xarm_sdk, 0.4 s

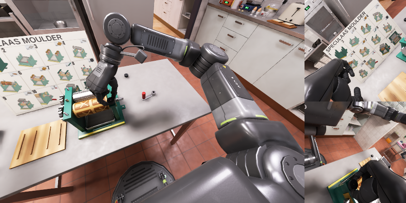R 408 0 956, 0 -1 -100, -47 88 -1, 8, tips 9 30 124, 16 63 125, 7 44 64, -10 41 57, -21 40 52. L 512 378 1013, 0 0 -100, -98 19 0, 17, tips 17 -24 106, 17 -69 107, 6 -44 74, -10 -40 66, -21 -40 59. Base. Camera 141 -31 1266, 53 -29 -80, -40 -91 6
right.set_servo_cartesian([408.4, 0.4, 956.4, -179.5, -0.4, -151.8])
right.set_gripper_position(73)
right.move_thumb(9.5, 30.4, 123.6)
right.move_index(15.9, 63.3, 124.7)
right.move_middle(6.9, 44.0, 63.5)
right.move_ring(-9.7, 40.9, 57.4)
right.move_little(-21.4, 40.3, 51.8)
left.set_servo_cartesian([511.7, 377.9, 1012.7, -179.9, -0.2, -100.9])
left.set_gripper_position(155)
left.move_thumb(17.3, -24.0, 106.2)
left.move_index(17.2, -69.2, 107.4)
left.move_middle(6.2, -43.8, 74.0)
left.move_ring(-9.7, -40.4, 65.9)
left.move_little(-21.0, -39.5, 59.2)
base.move(0.0, 0.0, 0.0)

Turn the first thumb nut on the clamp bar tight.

right.set_servo_cartesian([408.1, 0.5, 957.3, -179.7, -0.3, -181.5])
right.set_gripper_position(0)
right.move_thumb(23.4, 75.9, 97.3)
right.move_index(24.3, 20.6, 97.8)
right.move_middle(6.8, 44.9, 63.0)
right.move_ring(-10.2, 42.7, 55.8)
right.move_little(-21.4, 41.3, 51.0)
left.set_servo_cartesian([511.7, 378.1, 1012.6, -179.9, -0.2, -100.9])
left.set_gripper_position(156)
left.move_thumb(17.2, -24.1, 106.1)
left.move_index(17.1, -69.1, 107.3)
left.move_middle(6.3, -44.0, 74.1)
left.move_ring(-9.7, -40.4, 66.1)
left.move_little(-21.5, -39.5, 58.5)
base.move(0.1, 0.0, 0.0)
